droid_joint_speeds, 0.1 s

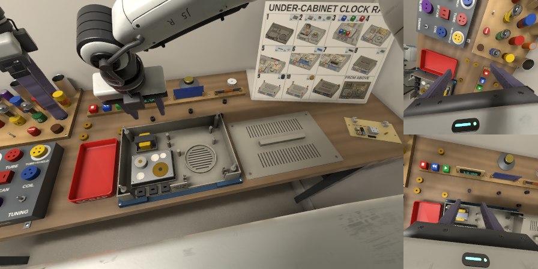R joints 116 -5 -115 88 -84 64 -92, 488 76 105, 36 1 -93, 3 -100 0, 62. L joints 116 40 -121 72 -65 87 -36, 537 313 143, -7 0 -100, 88 48 -7, 118. Torso joints 326. Base. Head -10 55. Camera 141 -13 464, 56 -10 -82, -17 -99 0

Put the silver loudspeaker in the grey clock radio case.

[-0.18, 0.25, -0.17, -0.30, -0.16, -0.15, -0.47, 0.52, 0.00, -0.01, 0.00, -0.01, 0.00, 0.00, 0.00, 0.07, 0.000, 0.000, 0.000, 0.00, 0.00, 0.00]
